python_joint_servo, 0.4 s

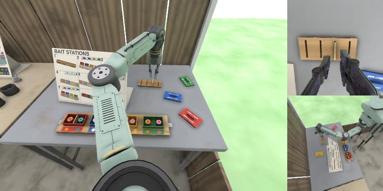R joints -16 98 82 65 -94 -100 145, 830 -183 84, -1 0 -100, -26 -97 0, 20. Torso joints 611. Base. Camera 236 -14 522, 69 -12 -72, -17 -98 0
arm.servo_j([-0.282, 1.707, 1.435, 1.138, -1.648, -1.754, 2.533])
arm.gripper.move(0.020)
torso.move(0.611)
base.move(0.000, 0.000, 0.000)

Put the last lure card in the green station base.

arm.servo_j([-0.287, 1.688, 1.441, 1.152, -1.626, -1.729, 2.549])
